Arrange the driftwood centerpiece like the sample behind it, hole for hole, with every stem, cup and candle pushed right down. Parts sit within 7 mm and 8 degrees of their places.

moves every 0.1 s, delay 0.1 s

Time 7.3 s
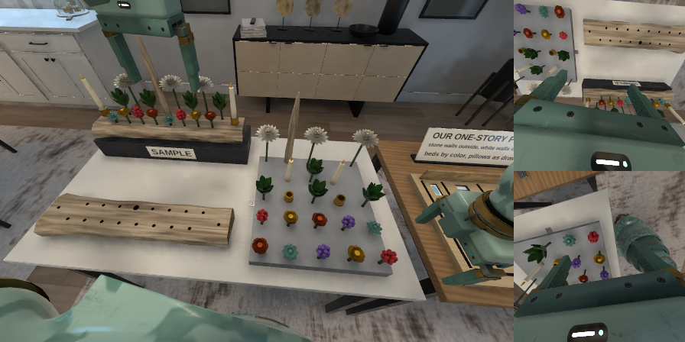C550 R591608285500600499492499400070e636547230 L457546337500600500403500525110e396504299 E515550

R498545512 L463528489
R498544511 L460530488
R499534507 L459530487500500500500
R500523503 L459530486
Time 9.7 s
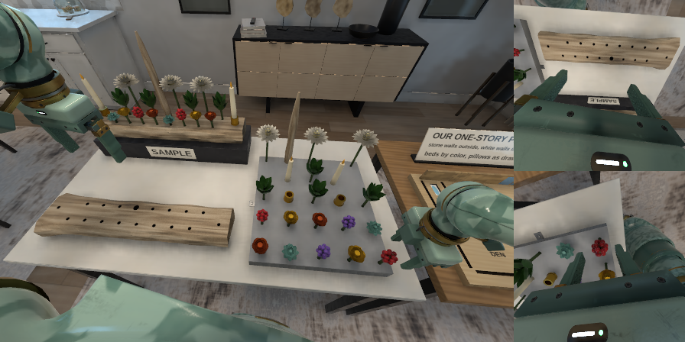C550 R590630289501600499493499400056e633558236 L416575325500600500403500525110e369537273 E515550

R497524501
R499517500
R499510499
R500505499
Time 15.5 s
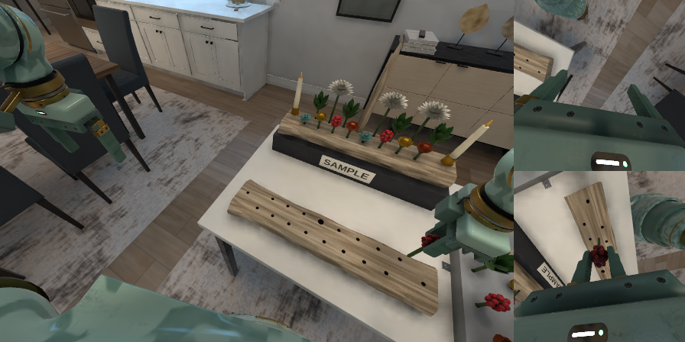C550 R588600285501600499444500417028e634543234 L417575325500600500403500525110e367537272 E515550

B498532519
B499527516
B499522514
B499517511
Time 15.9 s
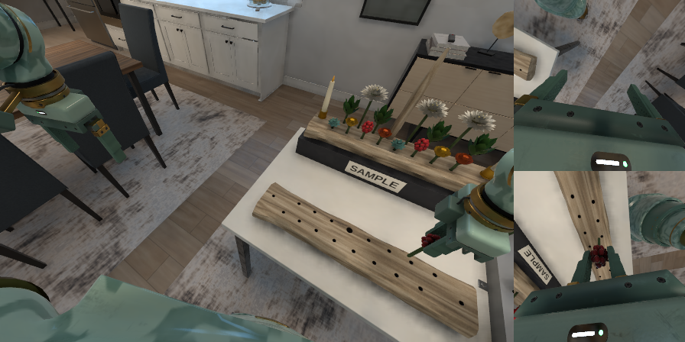C550 R588600285501600499444500417028e635543233 L417575325500600500403500525110e368537272 E515550

B499512507
hold
hold
hold
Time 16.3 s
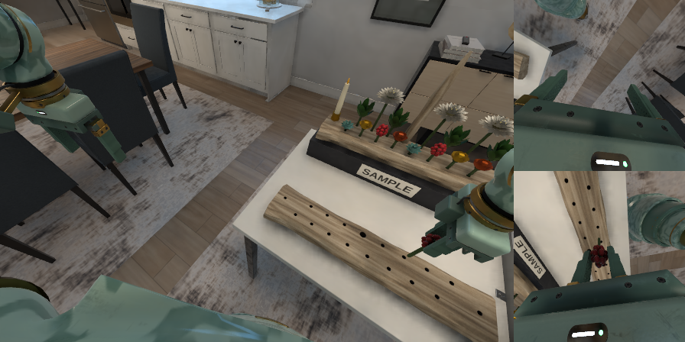C550 R589600285501600499444500417028e637543232 L417575325501600500403500525110e370537272 E515550

hold
hold
hold
E491499
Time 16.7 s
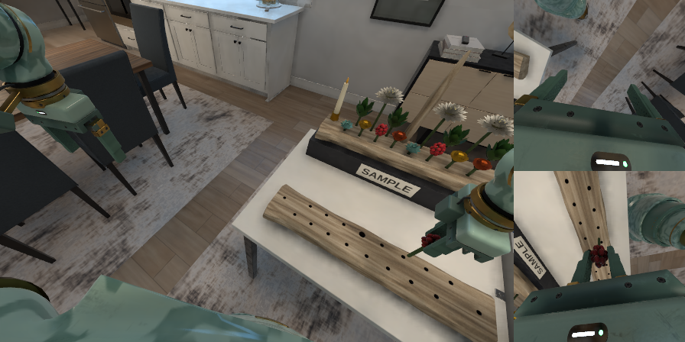C550 R588600285501600499444500417028e636543232 L417575325500600500403500525110e369537272 E515550

E468497
E435494
E400491
E373488
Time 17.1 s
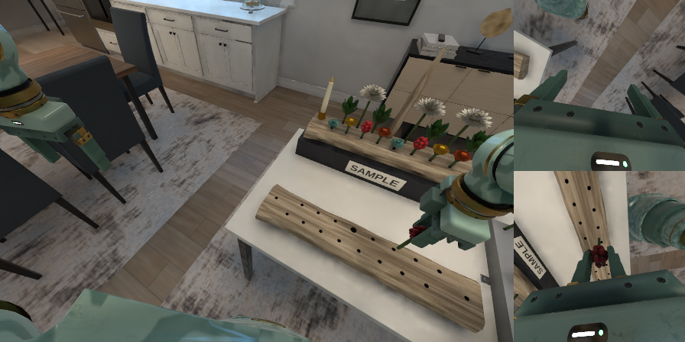C549 R575600301501600499463500407028e633544260 L399575306500600501400500504110e363537244 E503549

E359486
E359486
E373488
E401491
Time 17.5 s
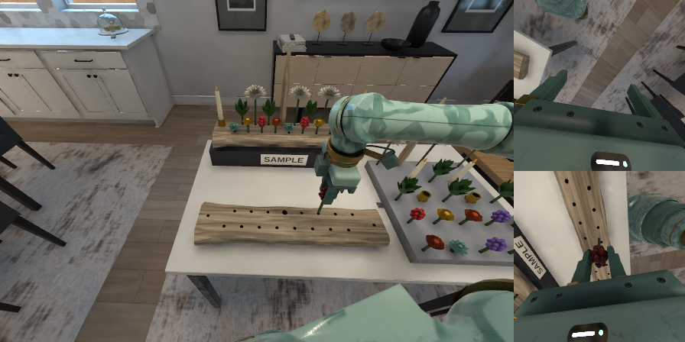C546 R531601328501600500513500401028e601545320 L375576245500600501411500454110e374538174 E473546

E437494
hold
hold
hold
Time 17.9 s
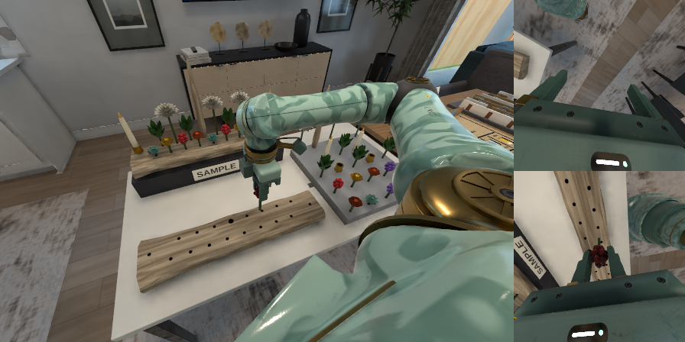C544 R503602332501600500540500408028e573545344 L376577209500600500427500432110e394539141 E457544

hold
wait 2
R500506500
R500512500
R500522501
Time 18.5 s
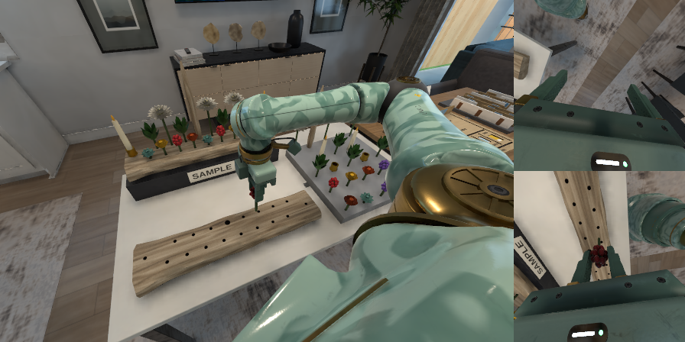C544 R502603332501600500541500409028e572546344 L376577208500600500428500431110e395539140 E457544

R500530501
R499535501
R499533501
R500526501
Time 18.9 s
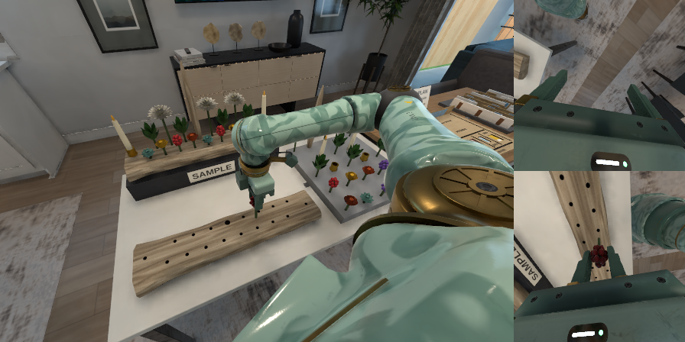C544 R502615332502600500541499409028e571552344 L376577208500600500428500431110e395539140 E457544

R501517500
hold
R500503500500501500500
hold
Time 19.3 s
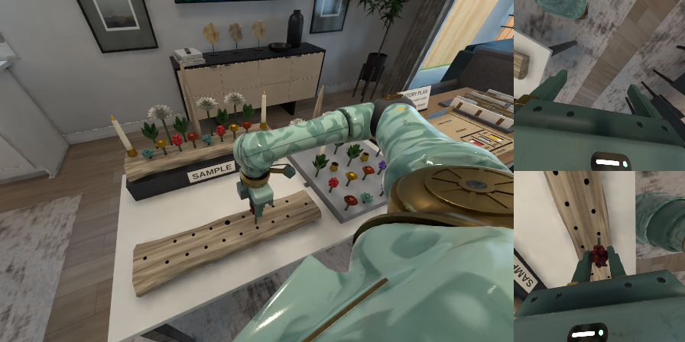C544 R502621333502600500541500409028e570553344 L376577208500600501428500431110e395539140 E457544

hold
R503506500
R505511501
R504515501
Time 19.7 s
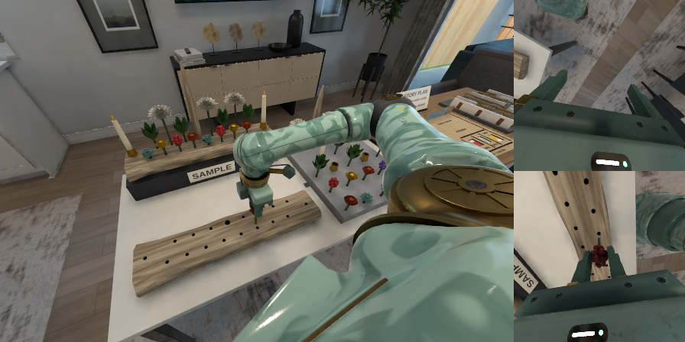C544 R503623333502600500540499408028e571554344 L376577208500600500428500431110e395539140 E457544

R502515501
R500517500
R500518500
R500518500
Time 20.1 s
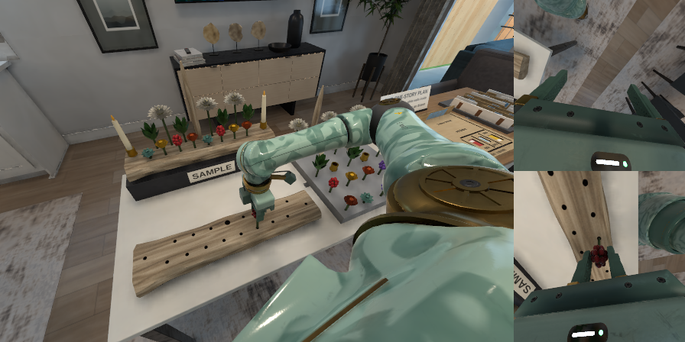C544 R503629333502600500540499408028e571557343 L376577208500600500428500431110e395539140 E457544

R500517500
R500515499
R500512499
hold
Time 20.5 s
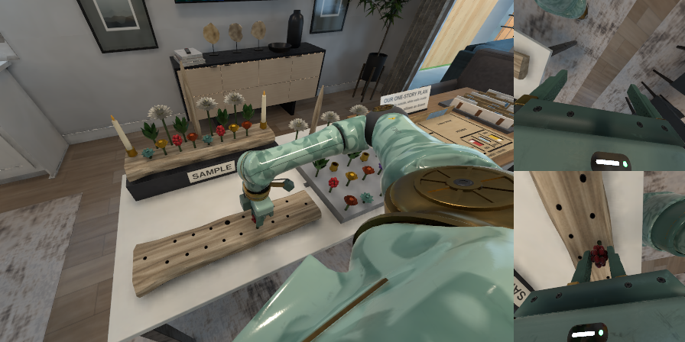C544 R503635333502600500540499408029e570560343 L376577208500600500428500431110e395539140 E457544

R501503500
hold
hold
R500502500500500500522
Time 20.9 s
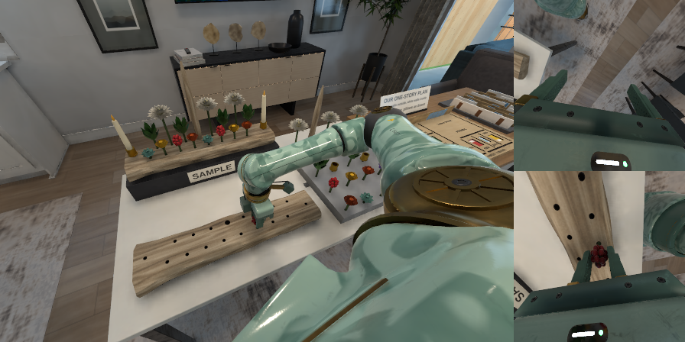C544 R503636333502600500540500408028e570560343 L376577208500600501428500431110e395539140 E457544

hold
hold
hold
R500497500
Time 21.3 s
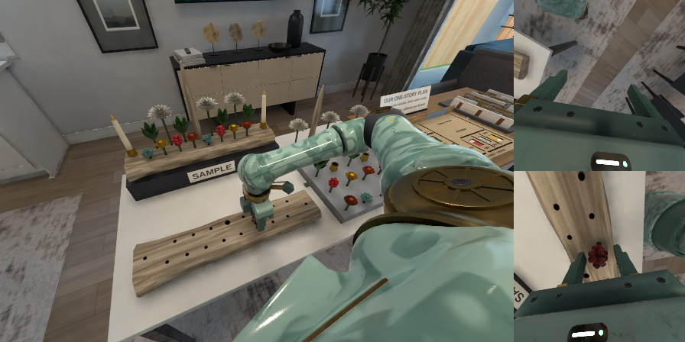C544 R503636333502600500540500408050e570560343 L376577208500600500428500431110e395539140 E457544

R500490500
R502478501
R505465501
R517467505
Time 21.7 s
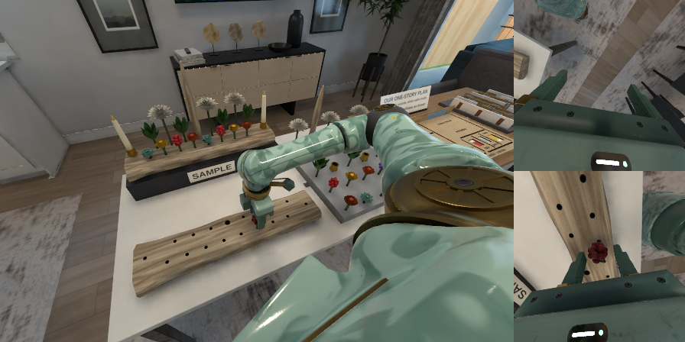C544 R503629333501600500540500408050e572556343 L376577208500600500428500431110e395539140 E457544

R536483509
R551498514
R557505515
R556506515500500500512
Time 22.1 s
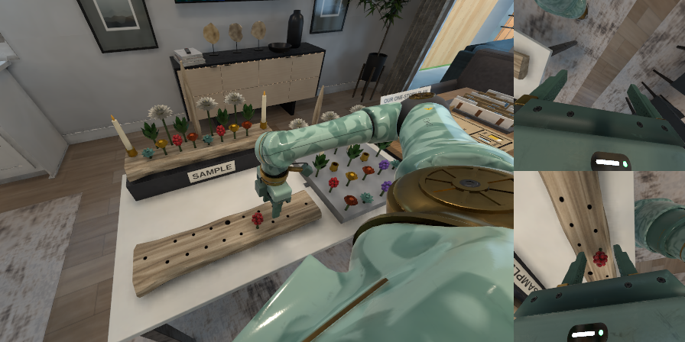C544 R519623337501600500540500408050e590548335 L376577208500600501428500431110e395539140 E457544

R556506515
R556506515
R556506515
R556506515e526482468
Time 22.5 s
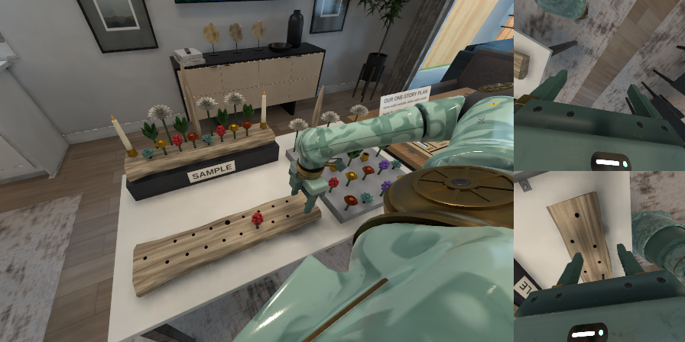C544 R542625343501600500540499408062e604538322 L376577208500600501428500431110e395539140 E457544

R555506515e523485469
R555505515e519486471
R556505515e515488474
R555506515e511492479
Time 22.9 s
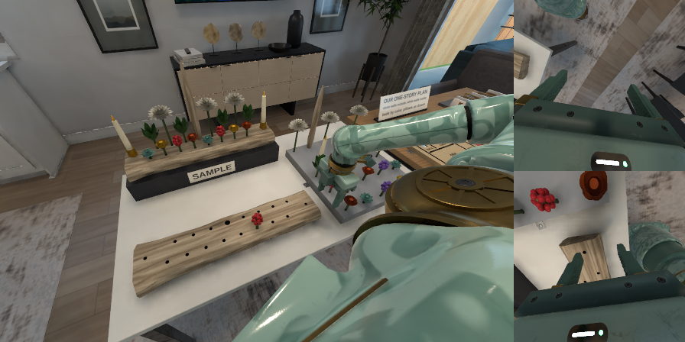C544 R565627349501600499540499408062e612533310 L376577208500600501428500431110e395539140 E457544

R552507515e509494482
R541509511
R524513506
R510512503
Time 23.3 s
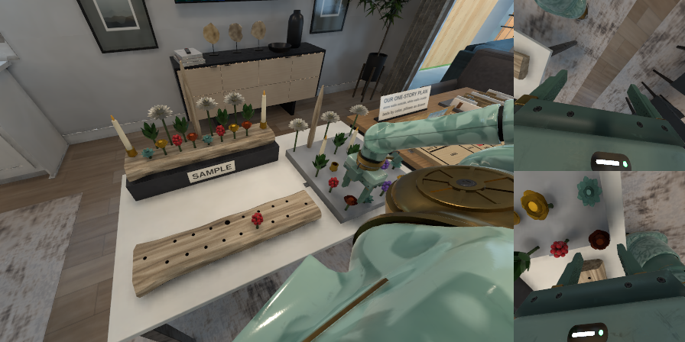C544 R584629354501600499540498408062e614532306 L376576208500600501428500431110e395539140 E457544

hold
hold
hold
hold
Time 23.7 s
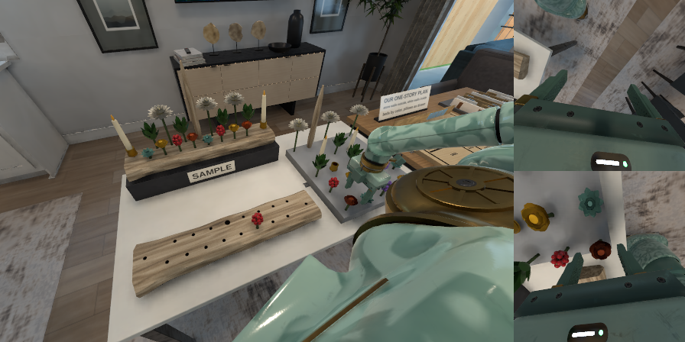C544 R585631354501600499540498408062e614532307 L376576208500600501428500431110e395539140 E457544

R498512498
R495522497
R495524497
R497520498
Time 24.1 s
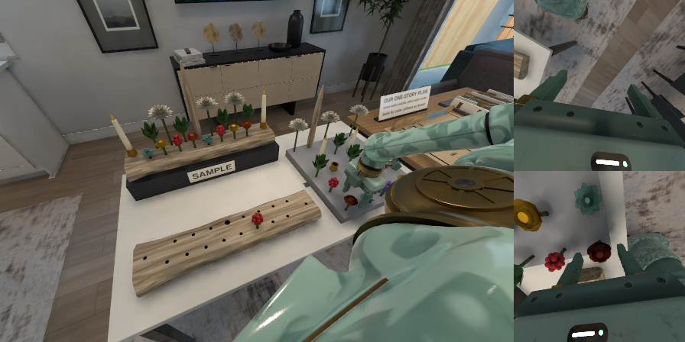C544 R584638353501600499540498408062e612534310 L376576208500600500428500431110e395539140 E457544

R499515499
R500509500
R501505500
hold
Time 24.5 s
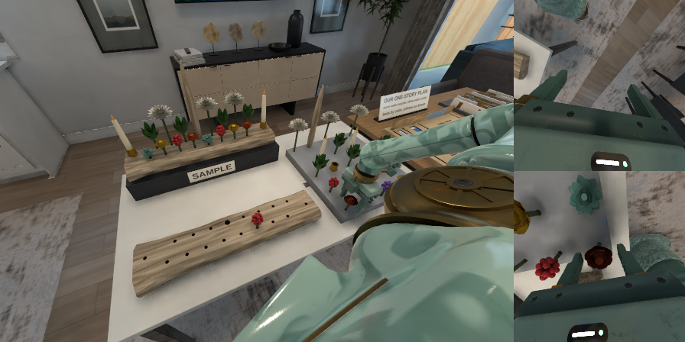C544 R584642353501600499540498408062e611536313 L376576208500600500428500431110e395539140 E457544

hold
R500501499500499500477
hold
R500501500
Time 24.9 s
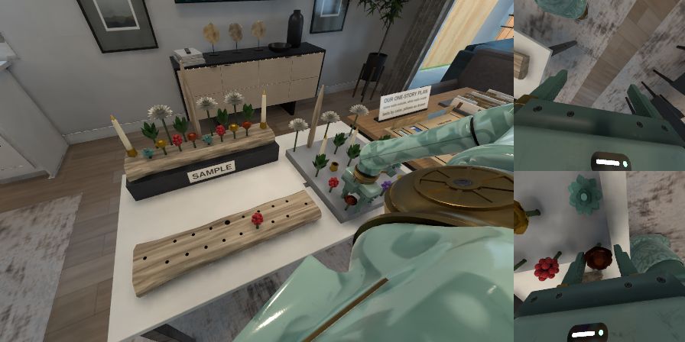C544 R584642353501600499541498409043e611536313 L376576208500600500428500431110e395539140 E457544

hold
R500500500
R500494500500500500496
R500487500
R500479500e509493484
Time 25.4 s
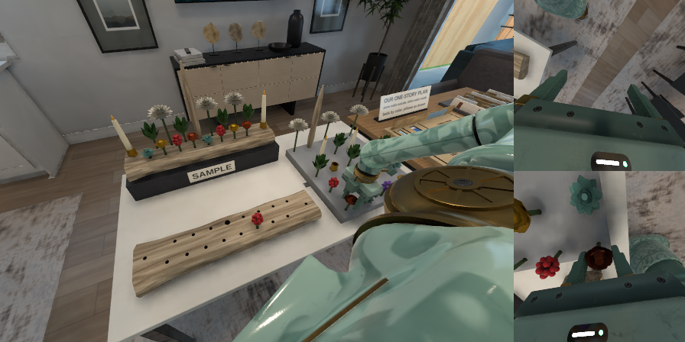C544 R584639353502600498541498409043e612535311 L376576208500600500428500431110e395539140 E457544

R499473500
R496468500
R489467499
R472474498
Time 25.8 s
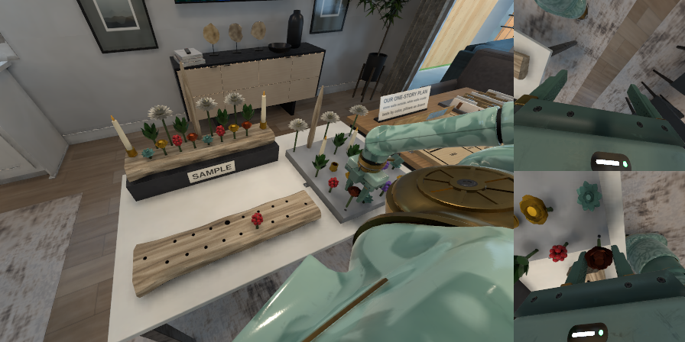C544 R580625353501600499541499409043e614531305 L376577208500600500428500431110e395539140 E457544

R456484496
R446494496500500500500
R444498496
R444500495
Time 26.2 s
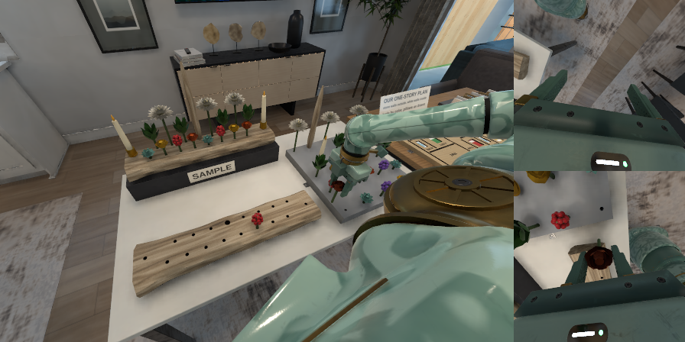C544 R562622352502600499541499409043e610533313 L376577208500600500428500431110e395539140 E457544

R444500495
R444500495
R444499496
R444499496
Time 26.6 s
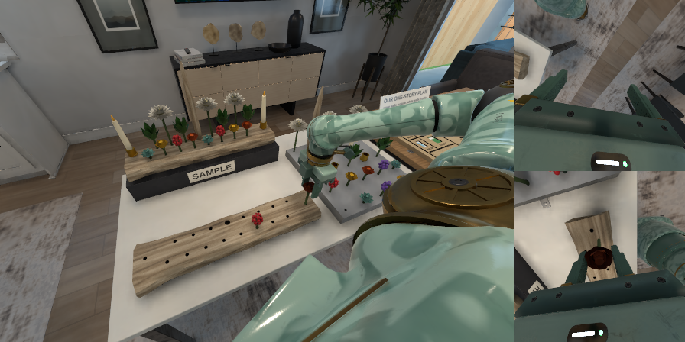C544 R538621350502600500541499409043e600541327 L376577208500600500428500431110e395539140 E457544

R444499496
R445499494
R445499493e457516526
R445499489e454512524
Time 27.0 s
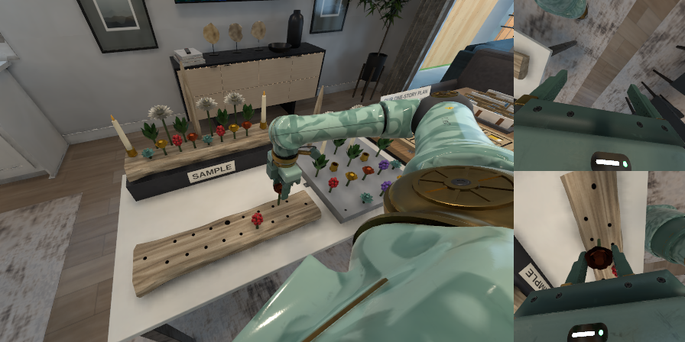C544 R512620348502600500541499409043e583550338 L376577208500600500428500431110e395539140 E457544

R446499485
R449500479
R451499474
R454499468
